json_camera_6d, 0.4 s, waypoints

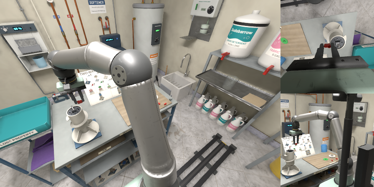R -326 36 595, 0 76 65, -86 32 -39, 24. Base. Camera 736, 0 -76 -65
{"arm": {"position": [-0.326, 0.036, 0.595], "rotation": [0.504, 0.562, -0.656, -0.864, 0.325, -0.386], "gripper": 0.024}, "base": [0.000, 0.000, 0.000]}

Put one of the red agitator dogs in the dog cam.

{"arm": {"position": [-0.365, 0.078, 0.609], "rotation": [0.505, 0.563, -0.655, -0.863, 0.323, -0.388], "gripper": 0.000}, "base": [0.000, 0.000, 0.000]}
